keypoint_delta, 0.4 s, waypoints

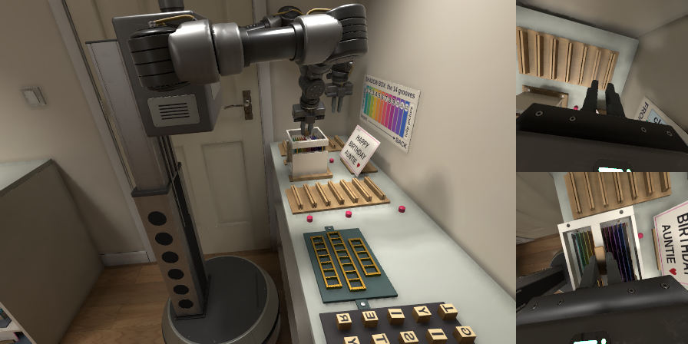R 161 347 964, -2 92 40, 100 0 5, 15. L 337 333 1186, -1 99 16, 100 0 5, 15. Base. Camera 515, -4 47 88, 100 8 0

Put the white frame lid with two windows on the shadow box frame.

R500511500516499502485499500 L500500500
